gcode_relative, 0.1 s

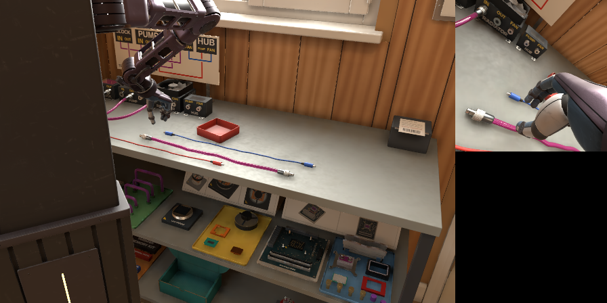R 393 -352 82, -3 4 -100, 41 -91 -5, 30, tips 13 18 105, 20 61 105, 6 61 105, -9 34 55, -18 33 50. Base. Camera -744 -38 592, 79 -39 -48, -44 -90 2

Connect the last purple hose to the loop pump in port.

G91 G1 X4.2 Y6.1 Z-3.4 A-0.6 B-0.5 C3.2 S30.3
